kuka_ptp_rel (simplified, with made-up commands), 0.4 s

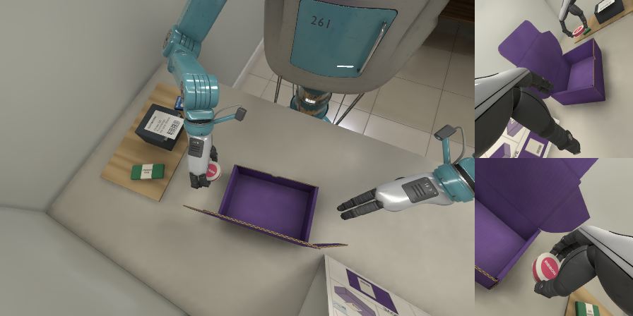R joints 39 36 -35 114 26 -85 40, 521 -208 121, 2 1 -100, 100 5 2, 50, tips 16 11 125, 21 76 125, 4 75 126. L joints 65 60 -68 115 73 -43 0, 483 168 155, 11 -14 -98, -60 78 -18, 96, tips 15 12 123, 21 -106 124, 4 -106 126. Torso joints 301. Base. Camera 641 -24 657, -31 -22 -93, -35 93 -10

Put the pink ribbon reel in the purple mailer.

R: PTP_REL {A1 4.76, A2 -14.14, A3 -8.46, A4 -4.53, A5 -9.93, A6 -6.40, A7 5.17}
R: GRIP(34.9)
